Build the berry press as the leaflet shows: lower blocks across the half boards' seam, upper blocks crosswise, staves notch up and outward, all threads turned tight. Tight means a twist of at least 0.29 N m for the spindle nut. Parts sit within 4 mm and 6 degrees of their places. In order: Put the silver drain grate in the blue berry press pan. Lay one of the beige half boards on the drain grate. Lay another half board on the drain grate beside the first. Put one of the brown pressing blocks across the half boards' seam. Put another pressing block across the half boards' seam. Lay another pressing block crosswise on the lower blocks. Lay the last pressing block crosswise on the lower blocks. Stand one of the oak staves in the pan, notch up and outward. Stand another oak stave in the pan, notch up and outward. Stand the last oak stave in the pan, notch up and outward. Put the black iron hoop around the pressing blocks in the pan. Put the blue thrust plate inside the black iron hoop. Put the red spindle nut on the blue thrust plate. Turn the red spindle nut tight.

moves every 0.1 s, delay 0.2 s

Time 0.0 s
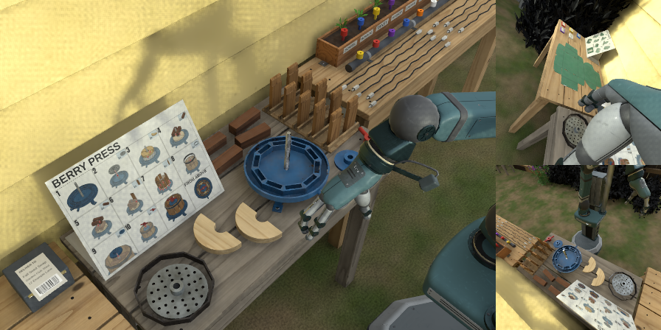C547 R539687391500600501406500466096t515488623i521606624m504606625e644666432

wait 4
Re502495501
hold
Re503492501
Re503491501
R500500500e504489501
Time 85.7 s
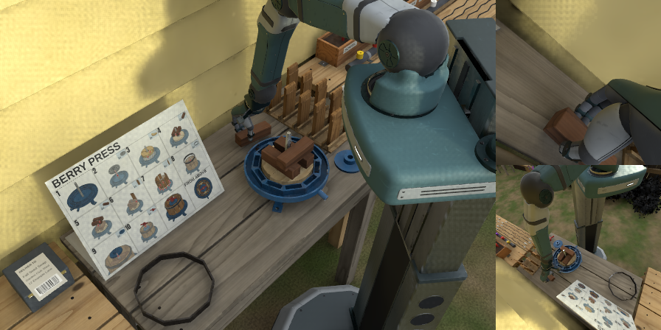C547 R497771543515598489440518578030t515524624i521569625m505570626e523633507

R520450455499494497500
R523455450498494497500
R525461449498494497500
R524475453499494497500
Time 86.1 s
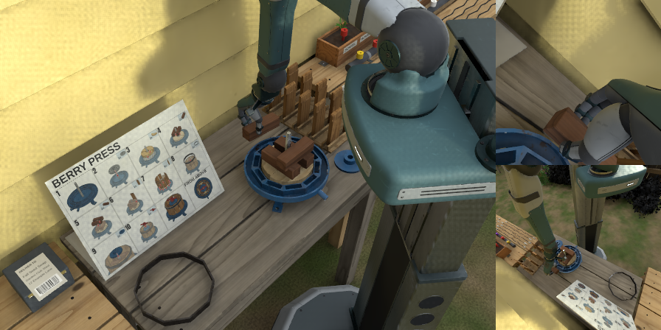C547 R504754527519598490436520574030t515524624i521569625m505570626e521609505

R522488460499495498500
R516497471499497498500
R511500481499498499500
R506501490t503519495i499486496m500492497
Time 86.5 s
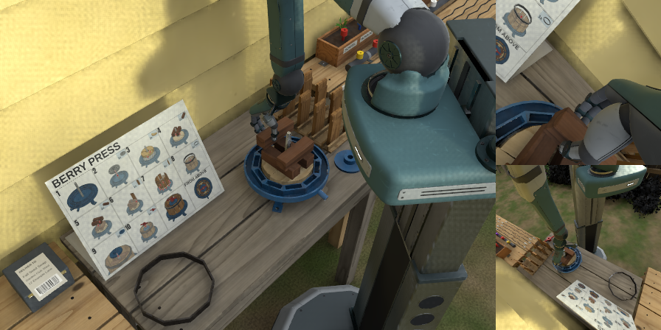C547 R513747510522597491431522569030t515524624i521569625m505570626e520601503

hold
hold
hold
hold
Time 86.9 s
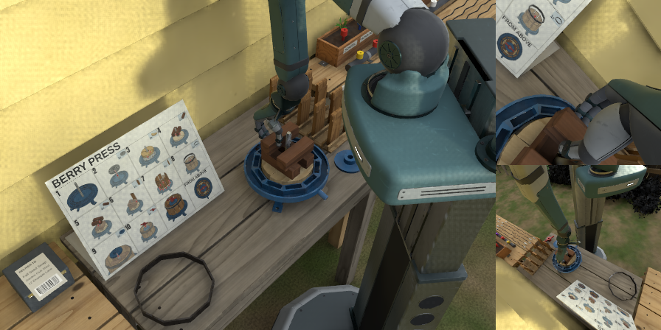C547 R515747508523597490431523569030t516524624i521569625m504569625e520601503

R500499500
R501501500502499500500
R502506498504498502500
R502509498505498503500
R502509498505498502500
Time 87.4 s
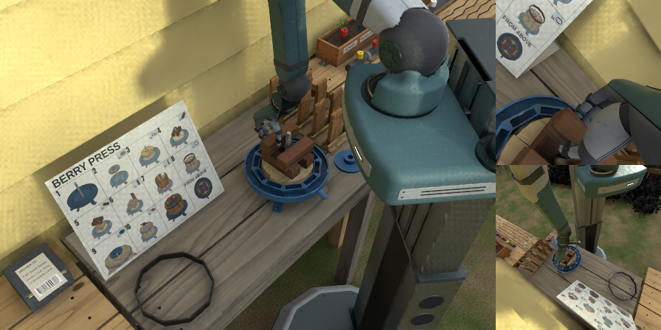C547 R515748507522597493430520568030t516524624i521569625m504569625e520603503

R501508499
R501508499
R500505500
hold
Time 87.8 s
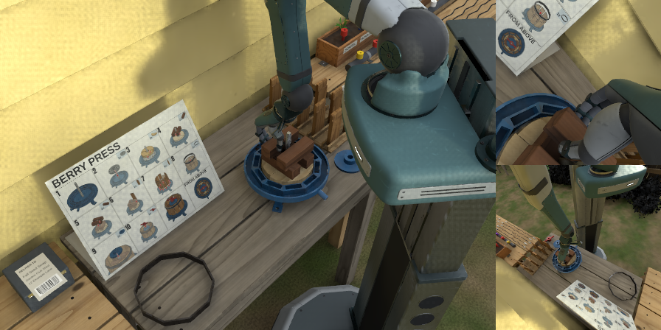C547 R515752507520598498428516568030t516524624i521569625m504569625e519608504

R501501500501500500500
hold
hold
R500500500
